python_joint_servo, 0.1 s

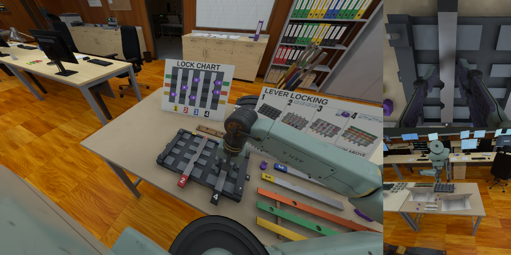R joints 65 99 -75 140 -73 93 -104, 522 32 43, 0 0 -100, -1 100 0, 36. Torso joints 618. Base. Camera 230 37 513, 65 32 -68, 44 -90 0
arm.servo_j([1.142, 1.721, -1.304, 2.449, -1.274, 1.625, -1.813])
arm.gripper.move(0.036)
torso.move(0.618)
base.move(0.000, 0.000, 0.000)

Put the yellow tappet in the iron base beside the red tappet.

arm.servo_j([1.146, 1.720, -1.292, 2.443, -1.260, 1.629, -1.820])
arm.gripper.move(0.041)
